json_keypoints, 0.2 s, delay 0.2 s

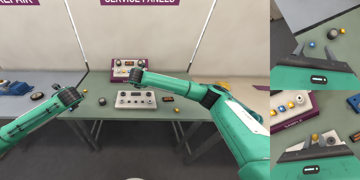R 698 -40 100, 67 -18 -72, -25 -97 0, 25. L 538 396 63, 43 53 -73, 77 -64 0, 72. Base. Head 0 40. Camera 140 1 515, 76 0 -64, 0 -100 0
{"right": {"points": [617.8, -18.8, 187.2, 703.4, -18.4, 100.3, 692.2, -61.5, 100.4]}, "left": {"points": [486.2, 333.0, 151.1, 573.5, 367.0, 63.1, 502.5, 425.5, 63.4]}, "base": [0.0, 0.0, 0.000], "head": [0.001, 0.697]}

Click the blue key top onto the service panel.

{"right": {"points": [572.5, 59.4, 179.2, 655.7, 62.2, 92.1, 653.7, 41.3, 92.1]}, "left": {"points": [486.2, 333.2, 151.1, 573.5, 367.2, 63.1, 502.5, 425.7, 63.4]}, "base": [0.0, -0.1, 0.000], "head": [-0.001, 0.697]}
